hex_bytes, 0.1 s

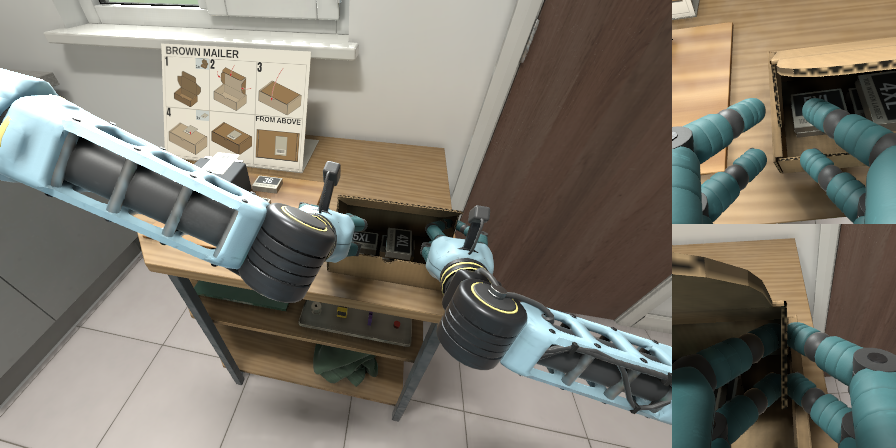R 193 357 355, 21 34 92, 97 3 -24, 0, tips 19 -6 130, 19 7 131, -19 7 131, -19 -7 130. L -3 330 348, 18 60 78, 95 9 -29, 21, tips 19 19 131, 19 -19 131, -19 -19 131, -19 19 131. Base. Head 11 43. Camera 458, 0 68 73, 100 0 0

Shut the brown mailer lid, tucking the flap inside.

800800800800800800FFF8008008008008008008008008008008008008268617417FA7AE9E3CD1800800800800800800800800800800800800800800800800800
